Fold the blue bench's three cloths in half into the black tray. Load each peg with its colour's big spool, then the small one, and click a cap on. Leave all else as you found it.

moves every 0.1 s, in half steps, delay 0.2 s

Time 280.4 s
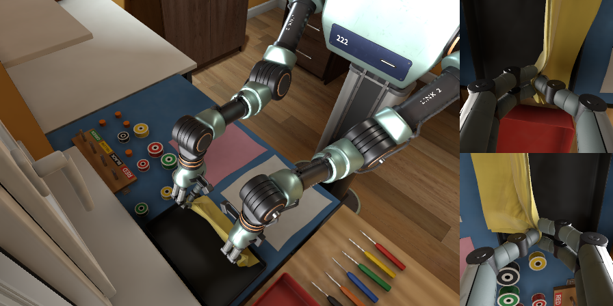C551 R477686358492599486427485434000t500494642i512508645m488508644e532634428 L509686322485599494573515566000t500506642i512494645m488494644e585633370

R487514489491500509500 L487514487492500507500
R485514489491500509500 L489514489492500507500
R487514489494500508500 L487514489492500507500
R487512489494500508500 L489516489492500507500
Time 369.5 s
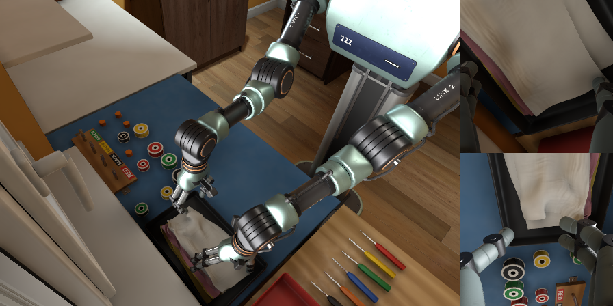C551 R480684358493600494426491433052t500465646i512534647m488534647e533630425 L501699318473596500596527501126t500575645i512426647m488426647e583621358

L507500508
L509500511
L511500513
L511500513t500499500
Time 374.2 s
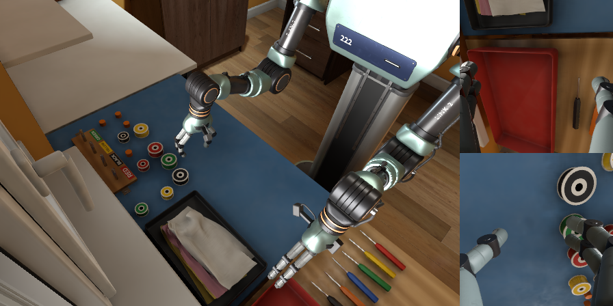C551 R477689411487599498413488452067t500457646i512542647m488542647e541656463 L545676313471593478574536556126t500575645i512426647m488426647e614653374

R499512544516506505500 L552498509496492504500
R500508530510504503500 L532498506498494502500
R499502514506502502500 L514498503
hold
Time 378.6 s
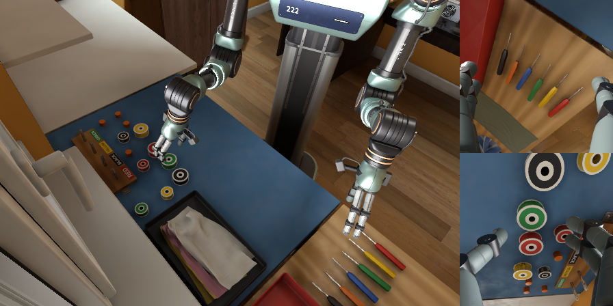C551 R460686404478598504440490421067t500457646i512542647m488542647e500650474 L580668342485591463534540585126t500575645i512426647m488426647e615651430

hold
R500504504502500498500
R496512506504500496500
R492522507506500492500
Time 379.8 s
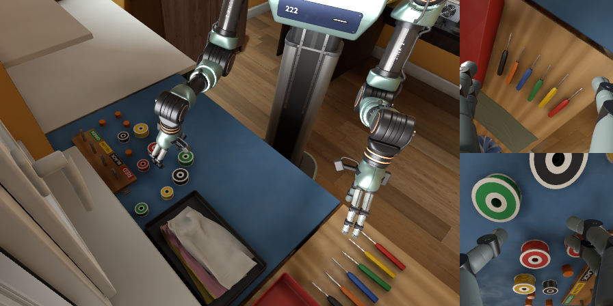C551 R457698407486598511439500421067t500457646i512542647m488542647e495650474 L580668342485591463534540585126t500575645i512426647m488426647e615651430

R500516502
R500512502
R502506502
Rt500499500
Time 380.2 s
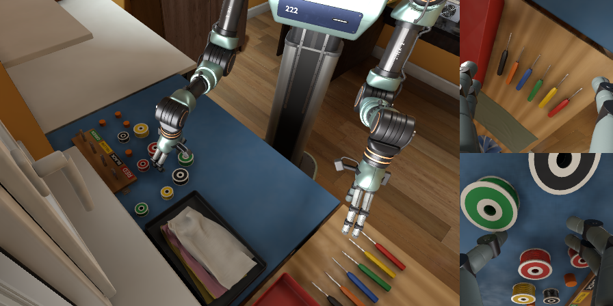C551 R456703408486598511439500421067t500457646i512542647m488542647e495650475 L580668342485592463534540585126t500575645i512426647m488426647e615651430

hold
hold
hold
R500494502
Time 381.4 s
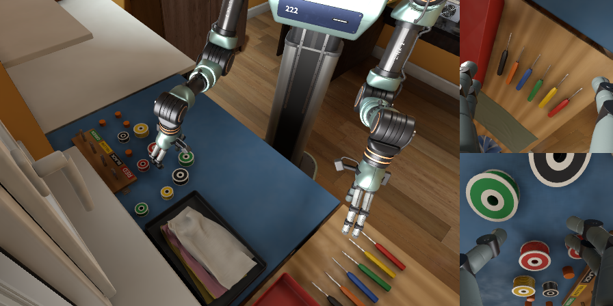C551 R456698408486598510439500421068t500457646i512542647m488542647e494650475 L580668342485591463534540585126t500575645i512426647m488426647e615651430

R508488504500480500500
R510488505500474498500
R512488505500470498500
R512490505498464498500
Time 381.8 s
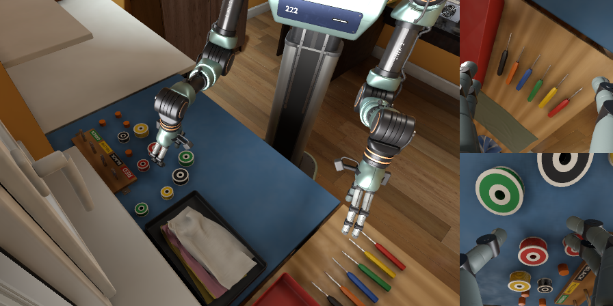C551 R457695408486599509447500415068t500457646i512542647m488542647e495650476 L580668342485592463534540585126t500575645i512426647m488426647e615651430

R514492505498462498500
R514494505498462498500
R514494505500464498500
R512496505500464498500
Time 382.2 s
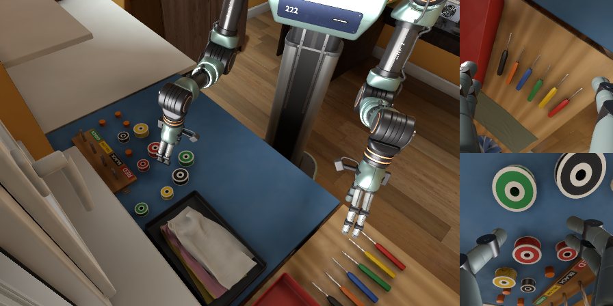C551 R459693409485599505470500405068t500457646i512542647m488542647e496651479 L580668342485592463534540585126t500575645i512426647m488426647e615651430

R512496505500466498500
R512498507500470500500
R510498505498472500500
R510498505498472500500
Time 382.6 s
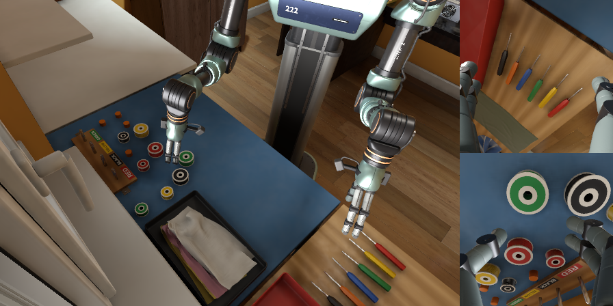C551 R462693409486599501496500400068t500457646i512542647m488542647e498652482 L580668342485592463534540585126t500575645i512426647m488426647e615651430

R510498505500472502500
R512498503500472502500
R512500505500472500500
R512500505500470500500
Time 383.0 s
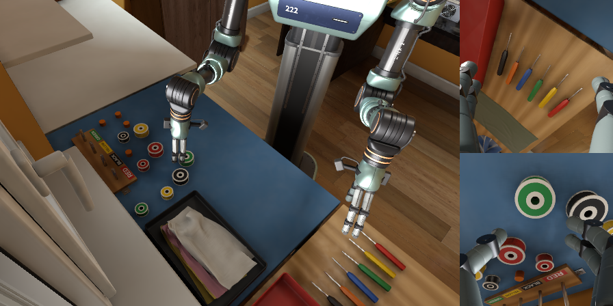C551 R464693410486599497517500402068t500457646i512542647m488542647e500652484 L580668342485591463534540585126t500575645i512426647m488426647e615651430

R510500505500470500500
R512498505498472502500
R512498505498472502500
R512500505500470502500
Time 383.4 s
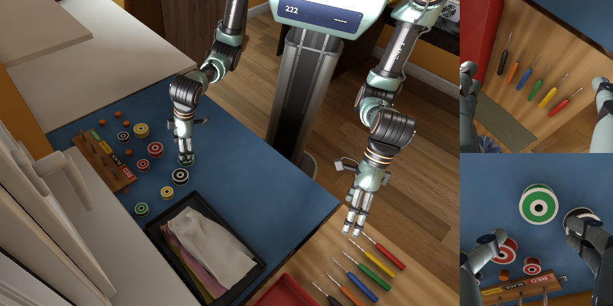C551 R466693411487599494538500408068t500457646i512542647m488542647e501653487 L580668342485592463534540585126t500575645i512426647m488426647e615651430

R512500503500470502500
R512502503498472502500
R512502505498474502500
R510500505500480502500
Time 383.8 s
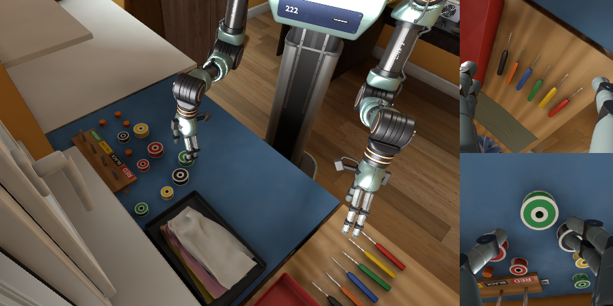C551 R468693411487599491557500418068t500457646i512542647m488542647e503653489 L580668342485591463534540585126t500575645i512426647m488426647e615651430

R506500502500486500500
R502500502500494500500
hold
hold
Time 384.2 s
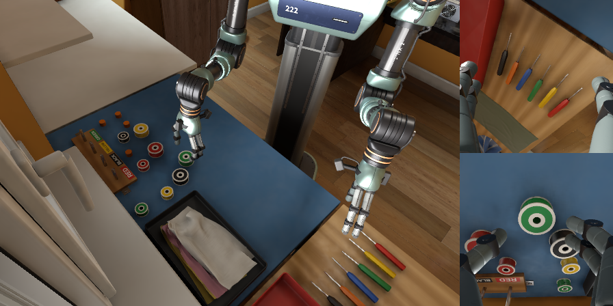C551 R470694411488598488569500428068t500457646i512542647m488542647e505653491 L580668342485591463534540585126t500575645i512426647m488426647e615651430

hold
R502500502
R502506502
R500514502
R500520502
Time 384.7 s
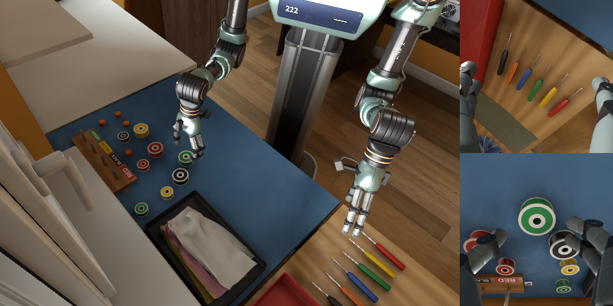C551 R470694412487598488570500428068t500457646i512542647m488542647e505653491 L580668342485591463534540585126t500575645i512426647m488426647e615651430

R500522502
R502524500
R502524500
R502522502
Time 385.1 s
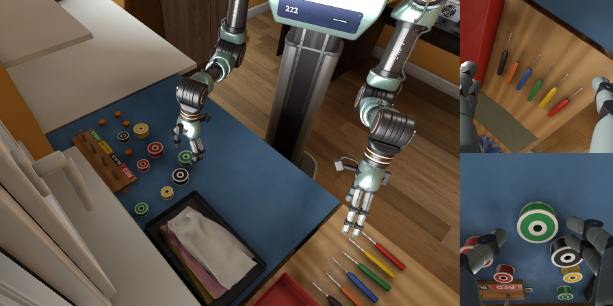C551 R470699412488598488570500428068t500457646i512542647m488542647e505654492 L580668342485592463534540585126t500575645i512426647m488426647e615651430

R500516502
R500510502
hold
hold
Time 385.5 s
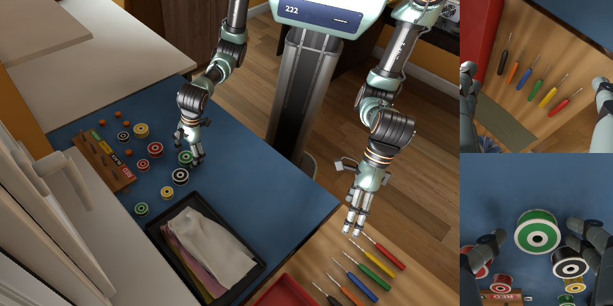C551 R470703412488599488570500428068t500457646i512542647m488542647e506654493 L580668342485592463534540585126t500575645i512426647m488426647e615651430

hold
Rt500505500i500495500m500495500
hold
Rt500505500i500495500
Rt500505500i500495500m500495500
Rt500505500i500495500m500495500
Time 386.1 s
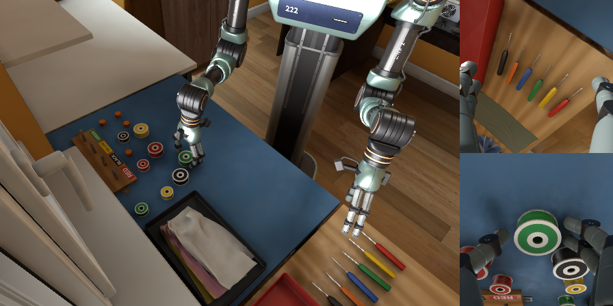C551 R470704412487598488570500428061t500460646i512538647m488538647e506654493 L580668342485592463534540585126t500575645i512426647m488426647e615651430

Rt500505500i500495500m500495500
Rt500505500i500495500m500495500
Rt500505500i500495500m500494500
Rt500505500i500495500m500494500
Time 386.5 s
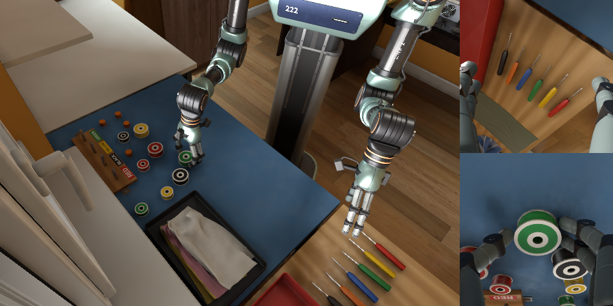C551 R470704412487598488570500428050t500466646i512533647m488533647e506654493 L580668342485592463534540585126t500575645i512426647m488426647e615651430

Rt500503499i500498499m500497499
Rt500509498i500494499m500493498
Rt500515496i500489498m500489497
Rt500517495i500488497m500487497
Rt500518495i500487497m500486497
hold
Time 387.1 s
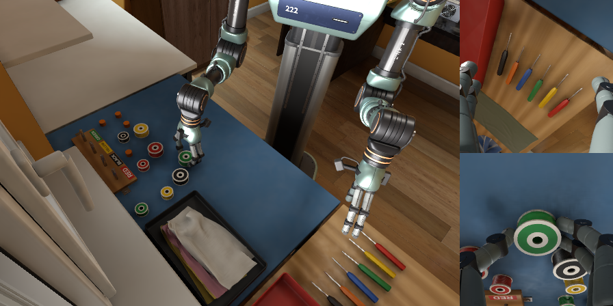C551 R470704412488598488570500428044t500469645i512530646m488531647e506654493 L580668342485592463534540585126t500575645i512426647m488426647e615651430

hold
R502492500
R500484500
R500470502
R498460502
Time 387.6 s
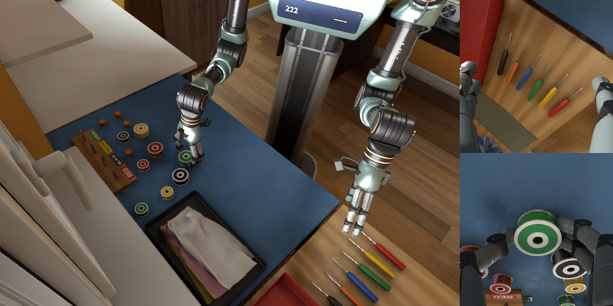C551 R470703412488598488570500428044t500469645i512530646m488530647e506654493 L580668342485592463534540585126t500575645i512426647m488426647e615651430

R496458502
R492462502
R484468503500504500500
R474470504500508498500
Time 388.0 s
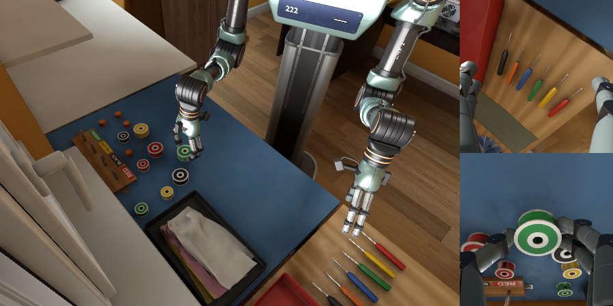C551 R469695412487598488570500428044t500469645i512530646m488530647e504653492 L580668342485591463534540585126t500575645i512426647m488426647e615651430

R455474507502516498500
R439474510502522498500
R429478514502528498500
R425480515502530496500
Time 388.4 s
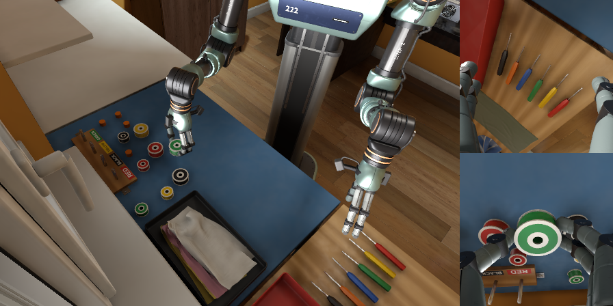C551 R462690412487599490563500423044t500469645i512530646m488530647e496652492 L580668342485591463534540585126t500575645i512426647m488426647e615651430

R425484515500528498500
R427486514500526500500
R431488516500526500500
R437488516500524500500
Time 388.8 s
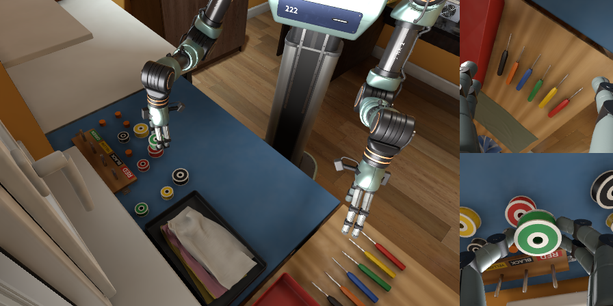C551 R445686415487599493546500411044t500469645i512530646m488530647e479647493 L580668342485591463534540585126t500575645i512426647m488426647e615651430

R437490518500522500500
R437490518500520500500
R437490518500520500500
R435492518500520502500
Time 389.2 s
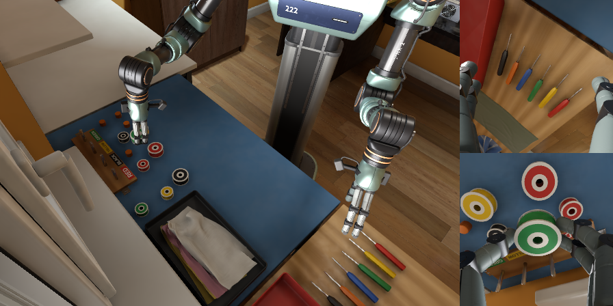C551 R431684419487599496530500404044t500469645i512530646m488530647e467640494 L580668342485591463534540585126t500575645i512426647m488426647e615651430

R437492518500520502500
R437492520498520500500
R439492518498520500500
R439494516500520502500
